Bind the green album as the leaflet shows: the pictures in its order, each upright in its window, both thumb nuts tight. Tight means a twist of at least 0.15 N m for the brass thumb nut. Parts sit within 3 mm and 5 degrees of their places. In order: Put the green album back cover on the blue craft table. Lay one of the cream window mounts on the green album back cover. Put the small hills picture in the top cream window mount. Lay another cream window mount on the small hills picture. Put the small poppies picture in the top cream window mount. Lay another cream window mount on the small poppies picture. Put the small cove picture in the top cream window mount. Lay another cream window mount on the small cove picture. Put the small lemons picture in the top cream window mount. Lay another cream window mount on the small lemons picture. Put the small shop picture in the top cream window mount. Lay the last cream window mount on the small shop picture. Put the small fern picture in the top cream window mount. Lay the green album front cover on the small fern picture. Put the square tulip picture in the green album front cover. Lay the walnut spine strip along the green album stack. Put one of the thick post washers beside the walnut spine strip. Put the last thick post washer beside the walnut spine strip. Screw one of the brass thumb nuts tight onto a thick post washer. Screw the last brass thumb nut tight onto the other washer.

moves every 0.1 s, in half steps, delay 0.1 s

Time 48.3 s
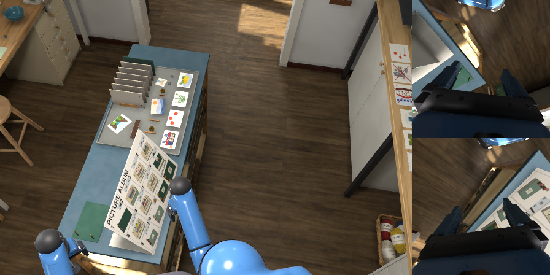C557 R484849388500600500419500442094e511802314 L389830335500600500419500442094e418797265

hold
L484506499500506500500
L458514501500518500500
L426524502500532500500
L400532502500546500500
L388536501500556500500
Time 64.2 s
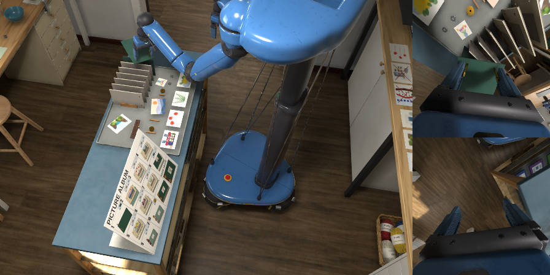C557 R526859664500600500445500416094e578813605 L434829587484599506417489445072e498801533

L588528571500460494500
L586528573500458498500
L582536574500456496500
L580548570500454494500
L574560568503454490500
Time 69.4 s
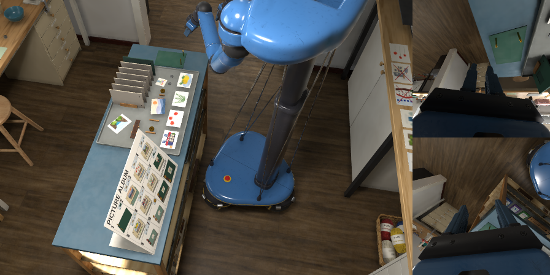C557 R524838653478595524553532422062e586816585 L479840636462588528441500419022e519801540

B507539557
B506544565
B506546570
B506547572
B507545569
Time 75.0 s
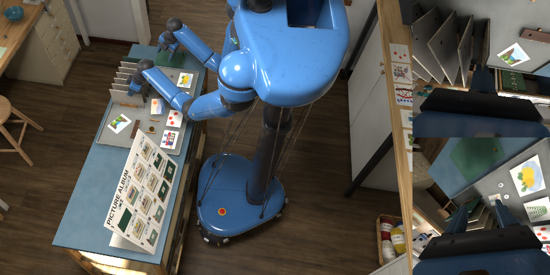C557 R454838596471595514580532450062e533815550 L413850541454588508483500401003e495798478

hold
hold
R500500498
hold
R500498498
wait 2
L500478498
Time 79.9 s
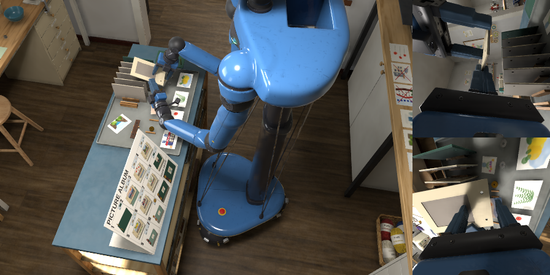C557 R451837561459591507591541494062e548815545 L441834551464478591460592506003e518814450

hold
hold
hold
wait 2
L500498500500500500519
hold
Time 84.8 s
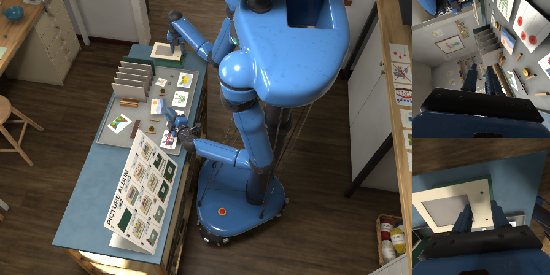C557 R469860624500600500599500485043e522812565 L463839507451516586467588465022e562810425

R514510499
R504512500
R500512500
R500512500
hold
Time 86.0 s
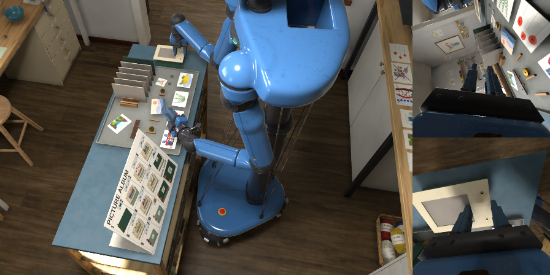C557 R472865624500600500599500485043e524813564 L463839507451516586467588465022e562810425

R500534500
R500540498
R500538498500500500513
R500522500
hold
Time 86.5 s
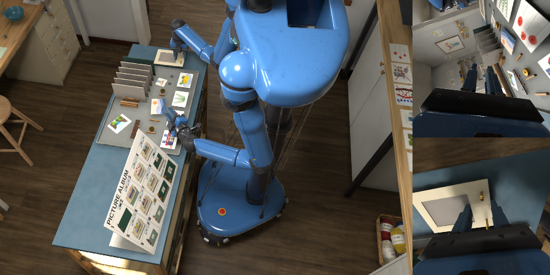C557 R472874624500600500599500485044e524813564 L463839507451516586467588465022e562810425

hold
hold
hold
R502472500
R500444498500500500530
R498438496502504500500
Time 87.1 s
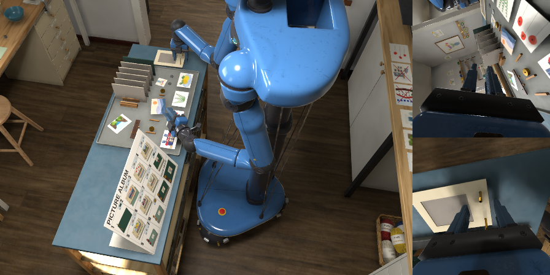C557 R472870624500600500599500485056e525813563 L463839507451516586467588465022e562810425

R497450486500512500500
R489470465498530500500
R481490443498550498500
R478506430498562498500
R476512424498566500500
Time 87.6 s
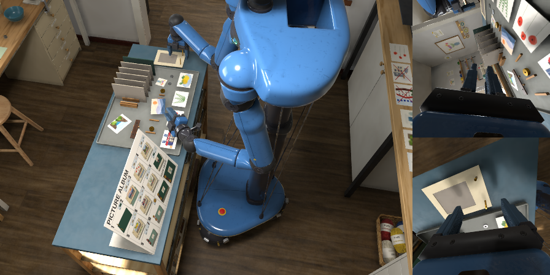C557 R469861615501600500590499457086e526814559 L463839507451516586467588465022e562810425

R475510420500566500500
R477504416500568500500
R477498412500568500500
R477494412500568500500
R477494412500568500500
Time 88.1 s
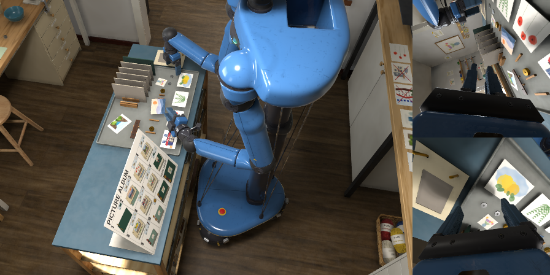C557 R462863591501600500547500412086e531815551 L463839507451516586467588465022e562810425

R477494416500568500500
R479498419498568500500
R482502423498568500500
R482502429500568502500
R482504433500568502500
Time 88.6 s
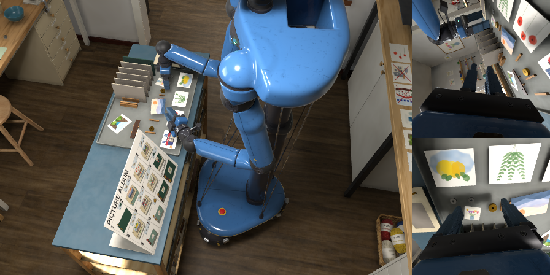C557 R457862569501600501484501401086e533815548 L463839507451516586467588465022e562810425

R483504437498568502500
R481502439498568502500
R481498439498568500500
R481496441498568500500
R481494445500568500500
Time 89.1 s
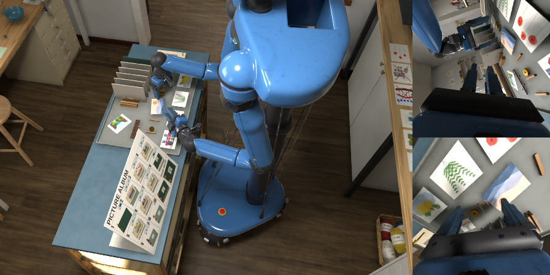C557 R452863552500600500427500431086e530815546 L463839507451516586467588465022e562810425

R484494447500568500500
R484498447498566500500
R484504451498564500500
R487514463498550500500
R490522475498534502500
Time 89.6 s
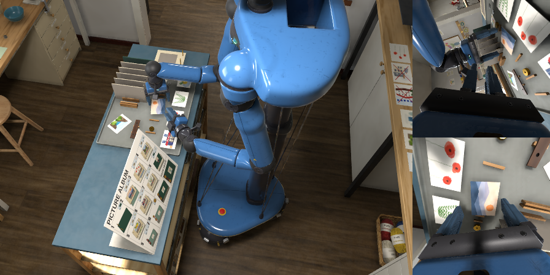C557 R448862539500600500402501482086e526815545 L463839507451516586467588465022e562810425

R495516488500518502500
R500504496
hold
hold
hold
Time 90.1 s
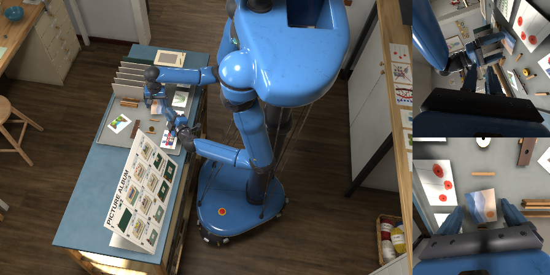C557 R446866535500600500400500498086e525815544 L463839507451516586467588465022e562810425

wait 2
R499512508
R499522514500498498500
R499524512
R498520506
R500520502
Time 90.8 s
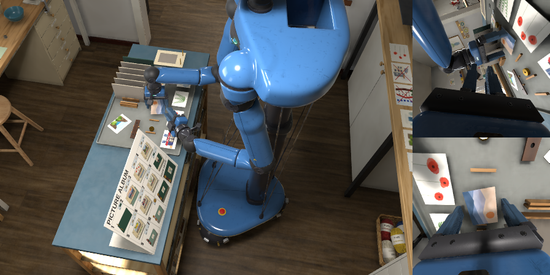C557 R446869537501600500400501497086e525815545 L463839507451516586467588465022e562810425

R500518500
hold
R500502500
R500500500500500500483
hold
hold
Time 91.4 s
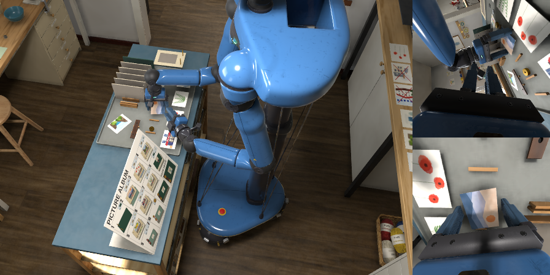C557 R446873537501600500400501497086e525815545 L463839507451516586467588465022e562810425

hold
hold
hold
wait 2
R504476504
R511458511500498500500
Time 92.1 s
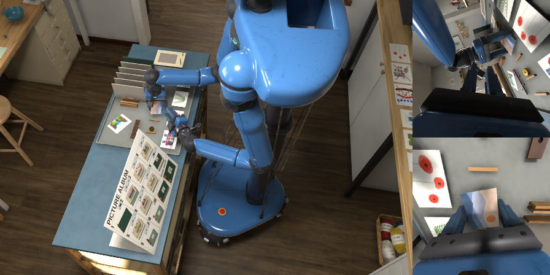C557 R446872538501600500400501497071e525815545 L463839507451516586467588465022e562810425

R524464526502492498500
R538480543504486498500
R546490568504474498500
R548492590504462498500 L498500502498500500500
R539488603502454498500 L486500519488500499500
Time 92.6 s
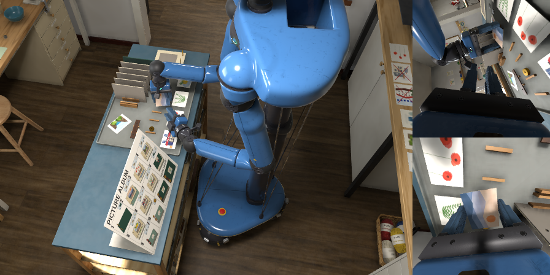C557 R455865550502600502402502481071e534816546 L463839507451516586467588465022e562810425

R529484608502450500500 L471498537478500496500
R519482605502452500500 L461496543474498496500
R512482601504454498500 L457496544470496496500
R506480596504458498500 L457498544466496497500
R503482588506464498500 L458498546463496495500
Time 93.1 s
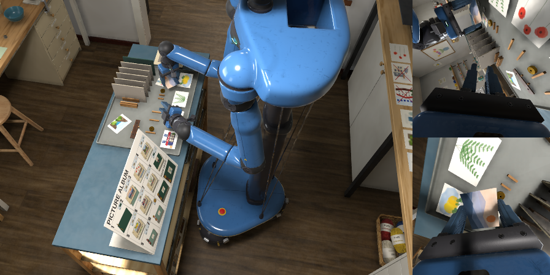C557 R461861576501600504417503444071e535816548 L455839516451533580469580448022e551813426

R501484588506464498500 L456498548459496493500
R496484599506460496500 L446498553447494494500
R491488611504454496500 L437498559437492493500
R485502614500450498500 L431496564435492491500
R483516610496448498500 L431494566435492491500
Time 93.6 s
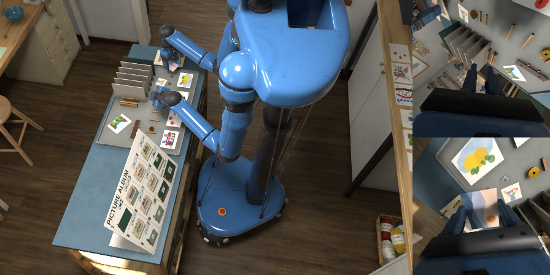C557 R461857602501600507445507417071e526814555 L441838531450567555476550417022e526815444

R482532594494452498500 L433492566439494491500
R482546578492460499500 L437490563447494492500
R486550551492472501500 L446498549463496495500
R492546527496484500500 L458514532478498498500
R497530508 L477518512490500499500
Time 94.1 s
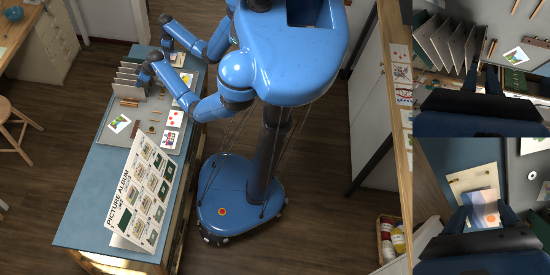C557 R457868626500600500483500401071e514808571 L422838549454588510483502401022e497797482

R498510498 L492508503
R502500496
hold
hold
R498500500500498500500
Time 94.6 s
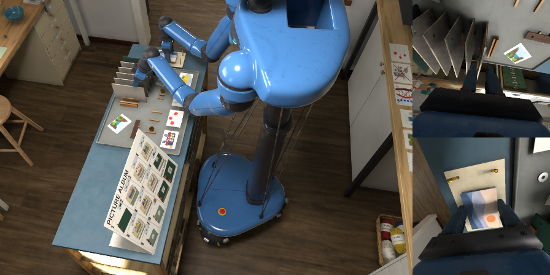C557 R457871626500600500484500401071e514808571 L420840550454588508483500401022e496796483

R498500500
R500500500500500500500
hold
hold
hold
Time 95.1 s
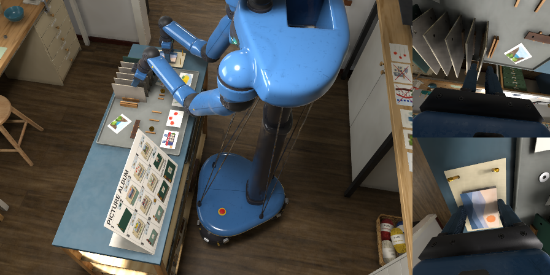C557 R456871627500600500485500401071e514808571 L420840550454588508483500401022e496796483

hold
R500506500
R500512498
R500512498
R500510498
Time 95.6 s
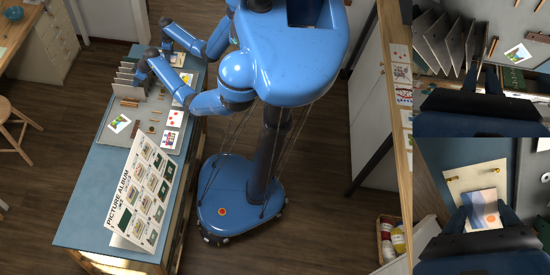C557 R456873627500600500485500401071e514808571 L420840550454588508483500401022e496796483

hold
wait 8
R500498500
R500496500
R500498500
hold
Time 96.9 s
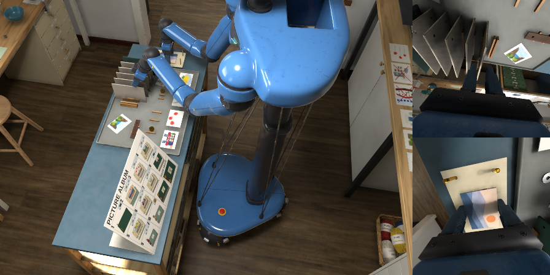C557 R456873626500600500485500401071e514808571 L420840550454588508483500401022e496796483

R502502500
hold
hold
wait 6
R500496500
hold
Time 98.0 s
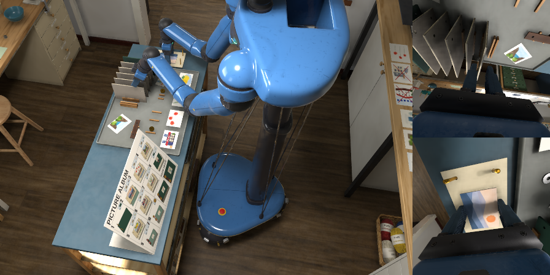C557 R456874626500600500485500401071e514808571 L420840550454588508483500401022e496796483

hold
R500502500
hold
hold
hold
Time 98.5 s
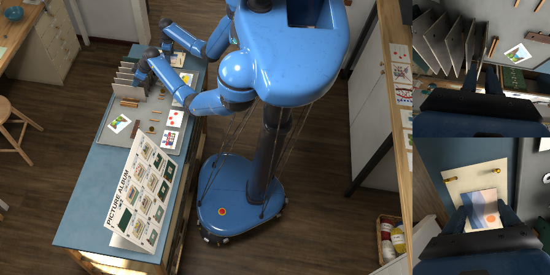C557 R456874627500600500485500401071e514808571 L420840550454588508483500401022e496796483

hold
hold
hold
hold
hold
hold
R500500500500500500510
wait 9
L496510500
L486530501
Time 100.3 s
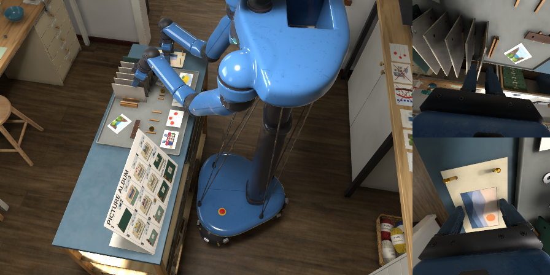C557 R456874627500600500485500401081e513808571 L420840550454588508483500401022e496796483

L478542504
L476542504
L484530503
L494514500
hold
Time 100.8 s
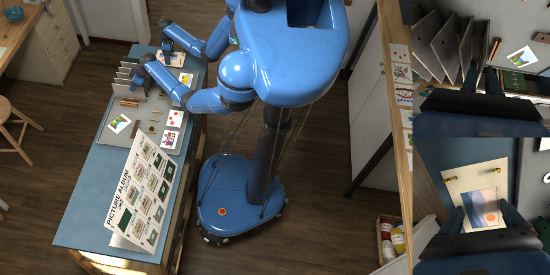C557 R456874627500600500485500401081e513808571 L415849551454589508483500401022e493793485

L502498500
L502498500500500500478
hold
hold
hold
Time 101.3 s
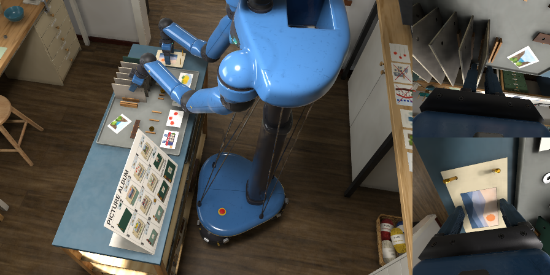C557 R456874627500600500485500401081e513808571 L415850551454588508483500401014e493793485

hold
hold
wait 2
L500472500
R500494498500500502481 L500446498
R501476492500494502500 L500438494502502500500
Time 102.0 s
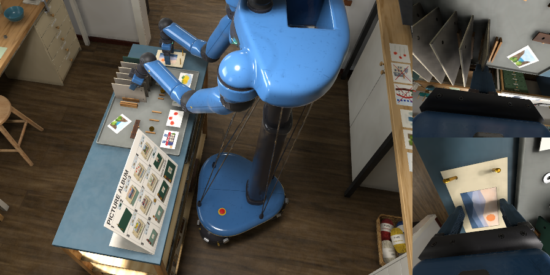C557 R456874627500600500485500401081e513808571 L415847551454588508483500401003e493793485

R503456484502486502500 L501444486510504501500
R501452464506470505500 L505458465528508500500
R501458442511454509500 L508472445548512496500
R502458428515444511500 L511480435558516497500
R504456423515442511500 L513482435562518499500
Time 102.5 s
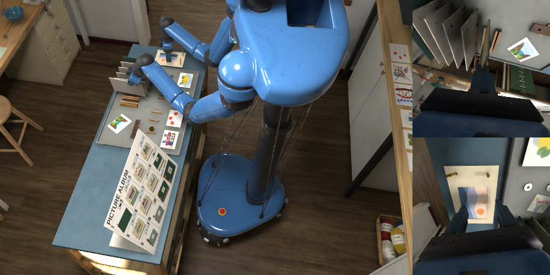C557 R456864619495600505507505400062e519812564 L416834544456585529478520405003e497802472

R506450421517442511500 L514482445562518503500
R506440421517442511500 L513482457563518507500
R507436419517442509500 L516480475563516509500
R509434417517440509500 L519478490563514509500
R509434413517440507500 L527482514562512501500
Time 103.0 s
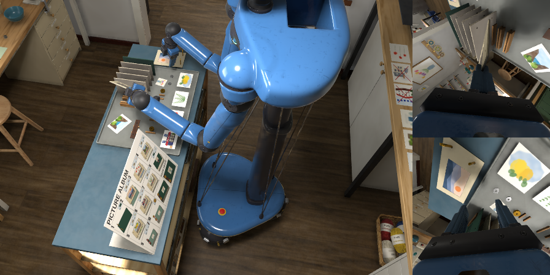C557 R458849597480597514556523421062e535816549 L420829531463552577462567437003e511813449

R509438411517442507500 L533490533561510491500
R503444413515444507500 L540500547557506491500
R495452416512446505500 L547512554552502494500
R487462421508448505500 L551520554544498496500
R482470425506452503500 L548524548538494501500
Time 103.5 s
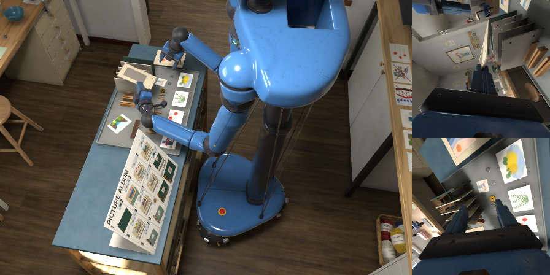C557 R459832574466593514586537465062e546815544 L430827540471504595461591484003e517814447

R479488442504462504500 L543524541530492502500
R477510464502476502500 L537522533524492502500
R485518483502488500500 L524516522516494503500
R492508495 L511506509
R498502498
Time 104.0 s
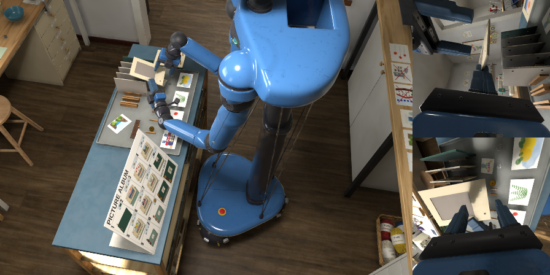C557 R454831560460592508591540494062e546816545 L440834550465479591461592506003e517814450

hold
hold
hold
R494514504498500502500
R487530507
R486532505
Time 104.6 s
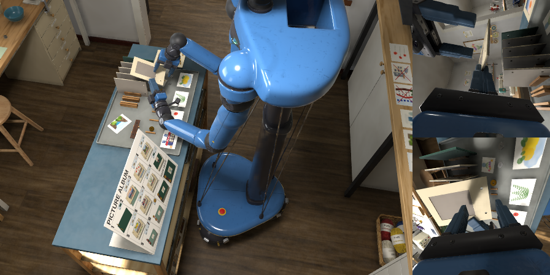C557 R453833561460591507591541493062e547815545 L441834551465478591460592506003e518814450

R490522501 L500500500
R494512500
hold
hold
R502500500500500500476
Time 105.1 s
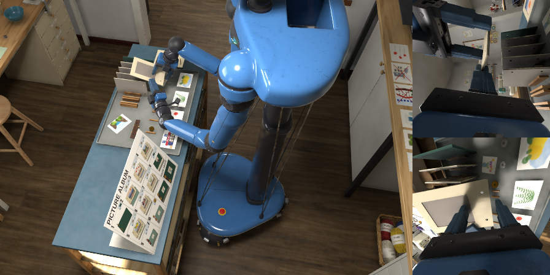C557 R451837561460591507591541494062e547815545 L441834551464479591460592506003e518814450

hold
R500500500
hold
hold
hold
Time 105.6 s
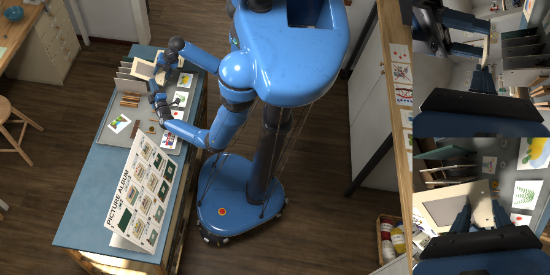C557 R451837561459591507591541494043e547815545 L441834551464479591460592506003e518814450

L500498500502500500500
hold
hold
L500498500502500500519
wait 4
L502500500500500500500
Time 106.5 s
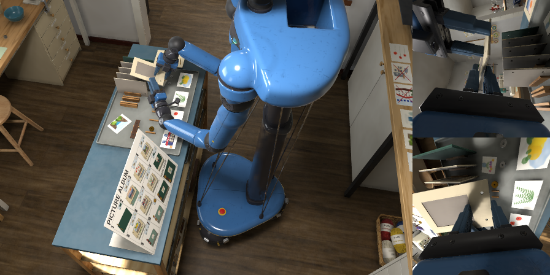C557 R451838561460591507591541494043e547815545 L441834551465478591460592507022e517814451

hold
hold
hold
L510506475
L520512448
L526516428498500500500
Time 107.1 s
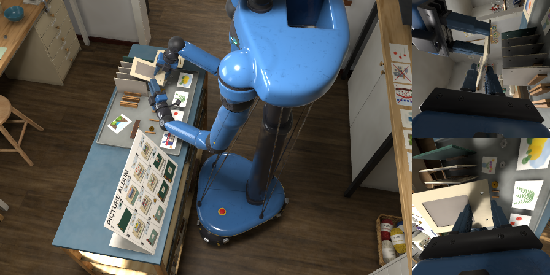C557 R451838561460591506591541494043e547815545 L442835547464478591461592507022e519814449

R502498502 L524516420496498500500
R506502522 L498514430482496497500
R510506547500502498500 L471510446467492495500
R512510573498502496500 L455506462459490493500
R516512591498502494500 L451506470457490493500
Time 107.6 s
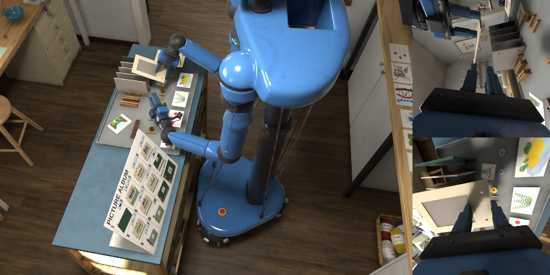C557 R452838568460592506591540493043e547815544 L442838529461495592463592489022e531816439

R518516599499500492500 L452504474457488493500
R520520597501498490500 L458504475457488493500
R522518595501498492500 L460504473455488492500
R526512592500500494500 L460506471453488492500
R526512592497502490500 L457506469451488492500
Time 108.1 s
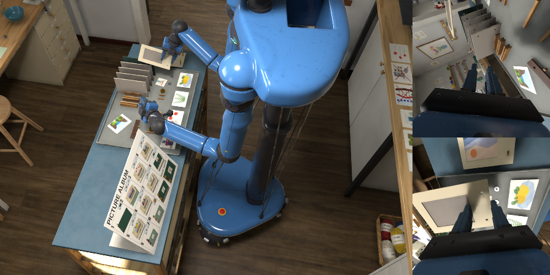C557 R458843597467594504594533493043e537816548 L428840521452539579473579445022e528816440

R528522596494506480500 L453508466445486490500
R526534600494508470500 L447506462439484489500
R524548594495508462500 L444504458435484489500
R520554577497508462500 L442502453435484489500
R514550547500504474500 L440500449437484489500
